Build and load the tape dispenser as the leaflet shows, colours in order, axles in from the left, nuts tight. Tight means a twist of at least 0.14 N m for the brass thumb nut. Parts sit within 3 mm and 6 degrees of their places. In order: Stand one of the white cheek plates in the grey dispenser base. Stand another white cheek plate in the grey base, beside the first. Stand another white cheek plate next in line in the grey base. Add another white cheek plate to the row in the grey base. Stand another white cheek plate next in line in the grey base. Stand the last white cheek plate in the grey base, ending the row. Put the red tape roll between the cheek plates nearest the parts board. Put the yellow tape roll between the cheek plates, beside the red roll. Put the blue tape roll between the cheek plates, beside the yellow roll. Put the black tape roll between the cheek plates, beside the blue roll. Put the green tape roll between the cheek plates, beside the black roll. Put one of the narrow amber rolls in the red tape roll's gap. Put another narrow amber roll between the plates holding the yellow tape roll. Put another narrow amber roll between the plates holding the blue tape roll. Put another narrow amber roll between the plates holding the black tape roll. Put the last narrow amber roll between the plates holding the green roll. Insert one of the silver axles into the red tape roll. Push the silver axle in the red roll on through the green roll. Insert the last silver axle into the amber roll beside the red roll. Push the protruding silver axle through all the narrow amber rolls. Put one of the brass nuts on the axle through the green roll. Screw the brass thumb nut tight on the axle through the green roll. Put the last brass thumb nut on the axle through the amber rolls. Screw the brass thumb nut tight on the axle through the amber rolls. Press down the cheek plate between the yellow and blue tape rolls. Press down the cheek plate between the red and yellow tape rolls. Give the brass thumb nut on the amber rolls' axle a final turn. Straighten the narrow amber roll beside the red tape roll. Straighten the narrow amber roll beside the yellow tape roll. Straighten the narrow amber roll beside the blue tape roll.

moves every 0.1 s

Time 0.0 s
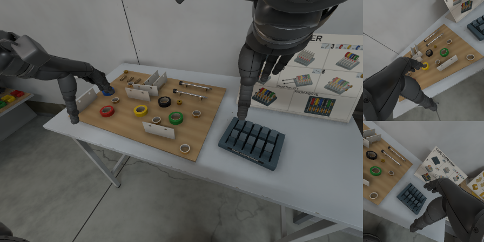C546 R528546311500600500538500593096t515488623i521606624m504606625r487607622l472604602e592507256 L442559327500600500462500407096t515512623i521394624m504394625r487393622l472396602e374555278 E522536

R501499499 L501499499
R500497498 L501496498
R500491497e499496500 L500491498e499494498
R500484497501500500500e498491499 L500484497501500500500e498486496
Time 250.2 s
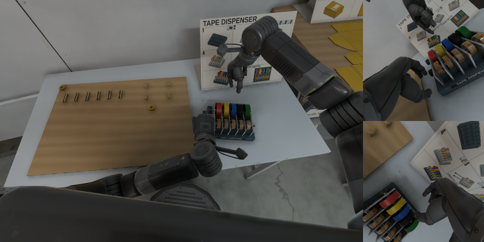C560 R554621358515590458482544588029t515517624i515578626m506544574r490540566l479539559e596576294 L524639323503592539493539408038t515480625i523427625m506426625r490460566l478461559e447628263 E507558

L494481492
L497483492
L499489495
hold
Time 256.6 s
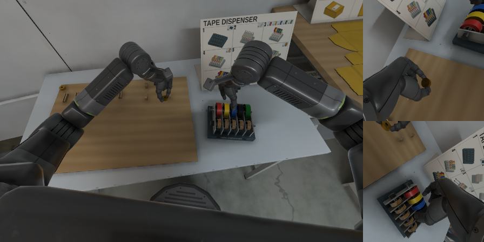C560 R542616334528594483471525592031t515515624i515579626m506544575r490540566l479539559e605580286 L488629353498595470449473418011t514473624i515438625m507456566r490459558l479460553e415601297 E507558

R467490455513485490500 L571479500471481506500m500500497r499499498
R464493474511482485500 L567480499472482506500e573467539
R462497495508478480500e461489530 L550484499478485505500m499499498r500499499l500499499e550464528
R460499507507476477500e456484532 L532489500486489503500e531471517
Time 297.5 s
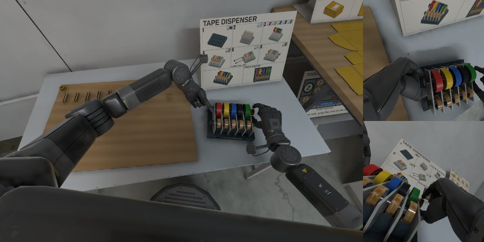C560 R575639339491569572505428569018t515524624i515570625m507544574r490540566l479539559e612608219 L531639346563552442494428430015t515474625i515432626m506456573r490459565l479461560e436597308 E507558

Rt500500501 L499500500500500500500
Lm500500501
Lt500499500i500501500
R499500500t500505500i500495500 L499499499t500494500i500506500
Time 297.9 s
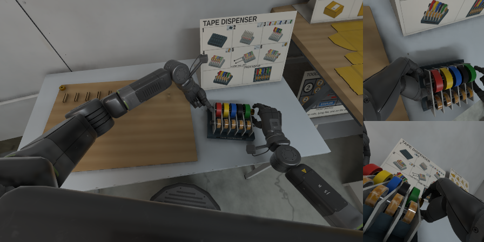C560 R575639340492569572506428569018t515524625i515570625m507543574r490540566l478539559e611608219 L531639346562552441494428431014t515474625i515432626m506456574r490459566l479461560e436597308 E507558

R498500500t500507500 L499500498
R498500500i500495500 Lt500495500i500506500
Rt500505500i500500499 Lt500499499i500503499
R499499501496500500500t501504499i501494499 L499500499504500500500t500493498i501508498m500500499r500500499l500500499
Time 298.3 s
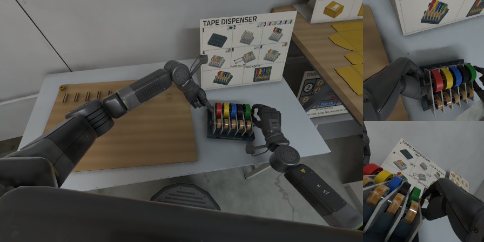C560 R575640340492569572506428570011t515529625i515568625m507544574r490540566l478539559e611609219 L531640346562552442494429430009t515470625i515436626m506456574r490459566l479461560e436598308 E507558

R499498501491500500500t501509497i502489497m500500497r500500497l501500498 L499499498510500500500t501487496i502512496m500500497r500500497l501500497
R499496503485500501500t501513495i502483495e531468530 L499498497517500499500t501484495i502514495
R499496503478500502500i502485496m500500497r500500497l501500497e534459539 L499498497524500498500m500500497r500500497l501499497
R500496504474500502500t501514496m500500497r500500497e528459540 L499498497528500497500i502514496m500500497r500500497l501500497
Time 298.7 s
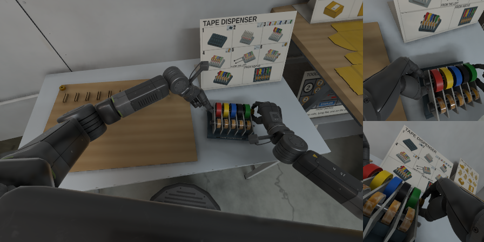C560 R575639340490584553507447585010t515529624i515565625m507544571r490540563l479539556e622598230 L531640345563565458493451413007t516469624i515438625m506456571r490460562l479461556e431599305 E507558

R500497503472500502500t501515496m500500497r500500497l500500498e519464539 L499498495530500497500t500486496m500500497l500500498
R500498504471500502500m500500497r500500497l500500498 L499498495532500497500m500500497r500500497l500500498
R500498504470500502500m500500497r500500497l500500498 L499499495533500497500
R500499505468500503500 L499499495535500497500m500500497r500499497l500499498
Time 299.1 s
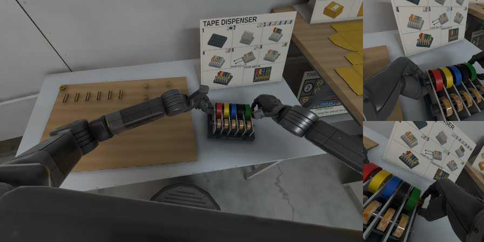C560 R575639341488598515509486599010t515530624i515565625m507544567r490540559l479540554e627585246 L531640345566574490492494401007t516468624i515437626m507456568r490460559l479461554e424606297 E507558

R500499506466500503500t501514496m500500497r500501497l500501498 L499500495537500497500e498535456
R499500506466500503500 L499500495537500497500i503515495m500500497r500499498l500499498e503537449
R499500505469500503500m500500497l500501498 L499500495533499497500e507532449
R499501505472500502500m500501498r499501499 L499501496530499497500t499487496m500500497r499499499l500499499
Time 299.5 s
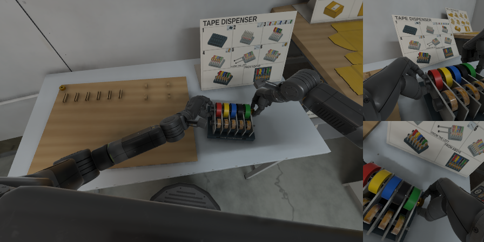C560 R575639341484594470508531595010t516530624i515565625m507544564r490541557l478541552e623582263 L531639344569568526493542410007t516468624i516437626m507456565r490459557l478459552e424619278 E507558

R499501504475500502500 L500501497528500497500
R498501503480500502500 L499501497524500497500
R498501502485500501500r500502499l500501499 L499502497518500498500m500499499r500499499
R498500501491500500500 L499503497
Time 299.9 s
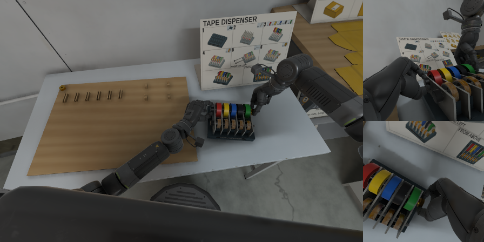C560 R575639342482582446507556583010t515530624i515565625m507545563r490542556l478541551e615581275 L531640344571555544494567426007t516468624i516437626m507455562r490458556l478459551e434629256 E507558

R499499500497500500500 L499502498503499500500
L499499500e501500499
Le498500502
hold
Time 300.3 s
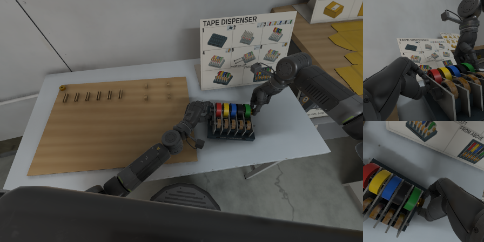C560 R575639342482582445507557582010t515530624i515565625m507545563r490543556l478542550e614581276 L531640344571554545494568427007t516468624i516437626m507455562r490457556l478459551e437629253 E507558

hold
R499499500t501511497i502489497 L499498499t499490497i501512496
R499498500501500500500t500504499i500496499 L498497499t500497499i501504499
R499498500506500499500t500499500i500501500 L498496500495500500500t500501500i500499500
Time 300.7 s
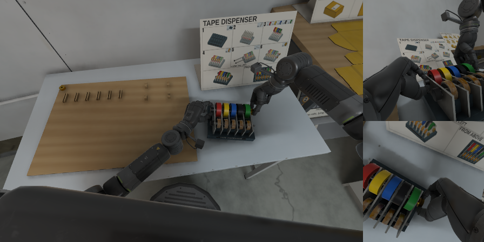C560 R575639342482582446507555583011t515529624i515566625m507545563r490543556l478542550e614581276 L531639343571555545495568426009t516469624i516436626m507455562r490457556l478459551e436629253 E507558

R499497498512500499500t500499500i500501500 L499496502487500501500t500501500i500499500
R499497496519500498500t500498500i500502500 L499497503479500502500t500501500i500498500e465475562
R499497495524500498500t500498500i500502500 L499498503473501502500t500502500i500497500
R499498494527500498500t500497500i500503500 L499499504469501503500t500503500i500496500
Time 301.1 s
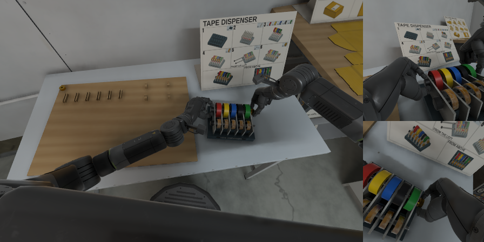C560 R575639342484595472508529595015t515527624i515568625m507545563r490543556l478542550e621582266 L531639344570567525493541409012t516472624i516434626m507455562r490457556l478459551e425621274 E507558

R500498493530500498500t500497500i500502500m500499504r500499502l500499501 L499498504465501503500
R499499493533500498500m500500506r500498506l501498505 L500498504463501503500m500501504r500500503l500501502
R498499493533500498500m499500506r500499504l500498504 L500498504463500503500m500502507r500501504l501502505
R498500493531500498500m499500506r500497504l501499506 L500499504465500503500m500501508r500502507
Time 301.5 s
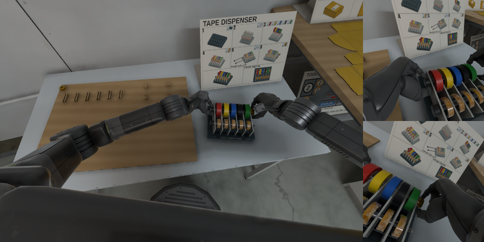C560 R575639341488598517508484598018t515524624i515570626m506544569r490541560l478540555e627584249 L531639345566574489493491401015t515474624i516431626m507456567r490458559l479460554e423608294 E507558

R499501493530500498500m500499505r500498504 L500499504467501503500i500501499m500501507
R498501494529500498500l501500504e494522465 L500500504468501502500m500500505r500499503l500500502
R498502495527500498500m500500502l500500502 L499500504469500502500i499501500m500500502r500500502l500500502
R497502496527500498500r500501502e475541460 L499500503470500502500m499499502r500500502
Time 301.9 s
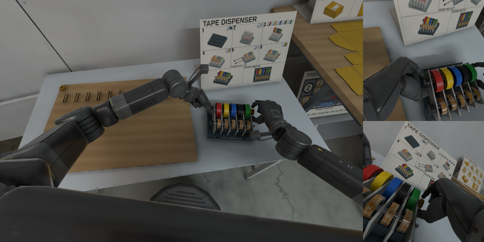C560 R574639340490584554506447584018t515524624i515570626m507543573r490539564l479539559e625592234 L531640346564564457494448415014t515474624i515432625m507457573r490459564l478461558e429600304 E507558

R499503496523501498500e466546458 L500500503475500502500l500500502
R502504496519501499500m500500501e464541463 L500500502480500501500r500501501
R503503498512501499500e473527477 L500500500487500501500r500501501
hold
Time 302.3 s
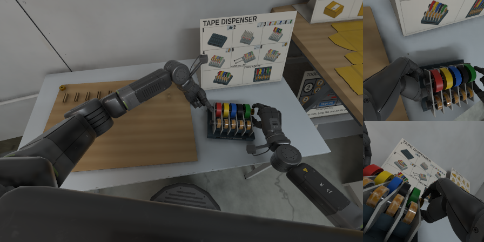C560 R575639339491569572505429570017t515524624i515570626m506543574r490540566l478539559e613607220 L531639346563552442495428431014t515474624i515432626m506456574r490460566l478461559e436597308 E507558

hold
hold
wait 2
L498499500
hold
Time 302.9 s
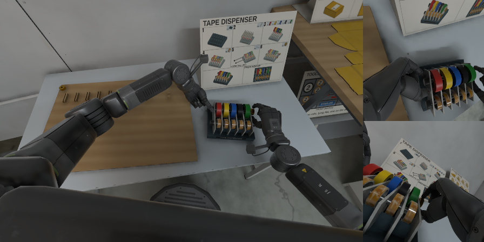C560 R575639340492569572506428570017t515524624i515570626m506543574r490540566l478539559e612608219 L531639346562552442495428430014t515474624i515432626m506456574r490460566l478461559e436597308 E507558

hold
Ri500499500 L499500500i500502500
R498499500t500505500i500495500 Lt499496500i500506500
R498499500501500500500 L500500499500501499500
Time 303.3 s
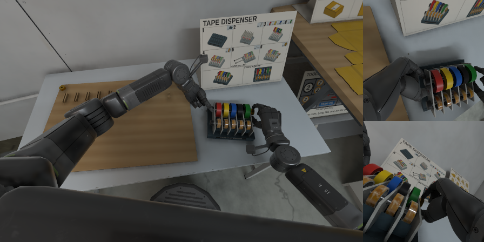C560 R575639340492569572506428570014t515526624i515568626m506543574r490540566l478539559e612608219 L531640346562552442495428430011t515472624i515435626m506456574r490460566l478461559e436597308 E507558

R498499500i500494500 Lt500496500i501506500
R498499500500500500500t500501500i500499500 L499500499501500500500t500501500i500502499
R498498501495501500500t501504499i501493498m500500499 L499499498506500500500t501495499i501507498m500500499
R498497502489500501500t501510497i502488496m500500497r500500497l501500498 L499498498512500499500t501489497i501512496m500500497r500500497l501500498
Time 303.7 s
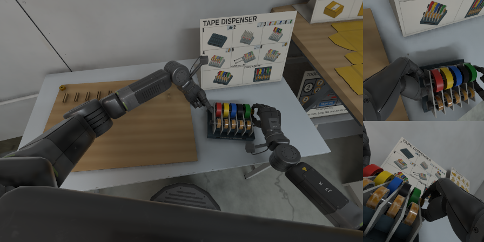C560 R574639340492572569507431572011t515528624i515566625m506543574r490540566l478539559e613607221 L531640345562555444494433426009t515471624i515438625m506456574r490460566l478461559e435597308 E507558

R499496503482500501500t501514496i502484495e533464533 L499497497520500498500t501485496i502514496
R500497503477500501500i502487496m500500497r500500497l501500497e533458540 L499497497525500498500m500500497r500500497l501499497
R501497503474500501500t502514496m500500497r500500497 L499497496528500497500t501486496i502514496m500500497r500500497
R500498504472500502500m500500497l500500498 L499498496530500497500m500500497l501500498
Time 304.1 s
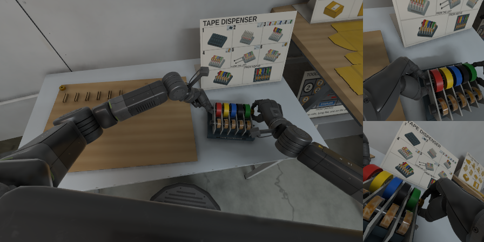C560 R575639341490590543508458590010t515529624i516564625m507544570r490540561l479540556e625592235 L531640345564569467492464407008t516470624i515439626m506456570r490460562l479460556e428601303 E507558

R500499504470500503500m500500497r500500497l500500498 L499498495532500497500m500500497r500500497l500500498
R500499505469500503500 L499498495532500497500
R500500506467500503500m500500497r500501497l500501498 L499500495535500497500m500500497r500499497l500500498e494531461
R499501506465500503500 L499500495538500497500
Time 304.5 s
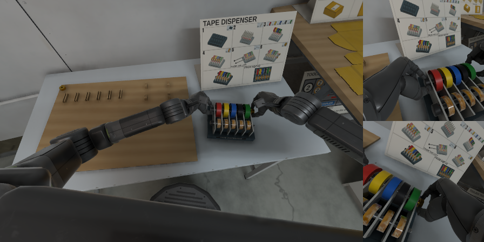C560 R575639341486599500509502600010t516529624i516564625m507544566r490540558l479540554e627583251 L531640345567574502491511401008t516470624i515438626m506455567r490460559l479460553e423610292 E507558

R499501505467500503500m500500497r500501498l500501498 L499501495536499497500i503515495m500500497r500499498l500499498
R498502504471500503500 L499501496532499497500
R498502504474500502500 L499501496529500497500m500500497r499499498
R498502503476500502500m500501498r499501499l500501499 L499501496526500497500
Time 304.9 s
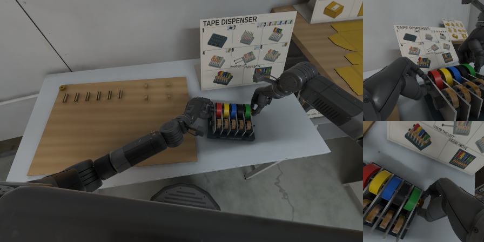C560 R575639342483590460508542590010t515529624i516564625m507544564r490541557l478541552e620582267 L531639344570563534492554416008t516470624i516438626m506455564r490459557l478459552e426623271 E507558

R498502502481500501500 L499502497522499498500r500499499l500499499e530522445
R498501501487500501500 L499503497515499499500
Rm500501500r500502499l500500499 L499503498507500500500
R498500499498500500500
